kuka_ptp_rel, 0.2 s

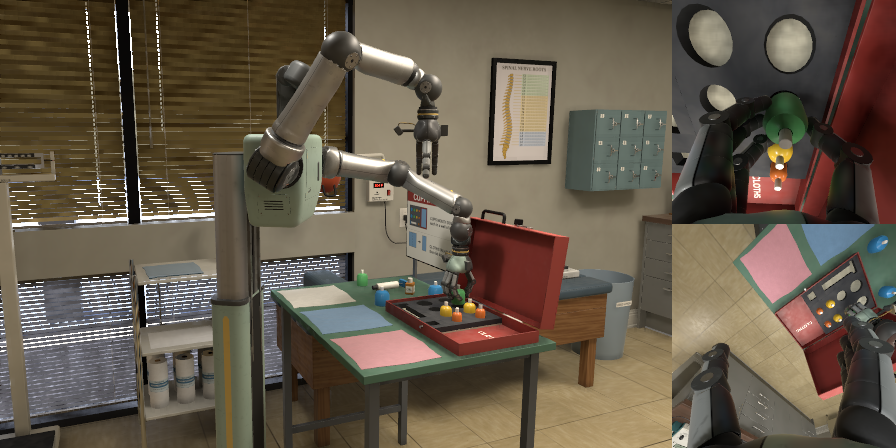R joints 149 11 -120 94 -70 56 78, 483 -50 533, 0 0 -100, 0 100 0, 126, tips 0 -75 145, 23 74 147, 0 74 147, -23 74 147. L joints 82 35 -108 68 -67 1 -22, 603 292 73, 0 1 -100, 84 54 0, 42, tips 0 32 145, 23 -23 147, 0 -28 146, -23 -9 147. Torso joints 836. Base. Camera 504 -1680 631, -17 97 -15, 99 17 0

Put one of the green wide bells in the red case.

L: PTP_REL {A1 -0.30, A2 -0.49, A3 -0.06, A4 -0.71, A5 0.24, A6 0.06, A7 -0.15}
L: GRIP(27.1)
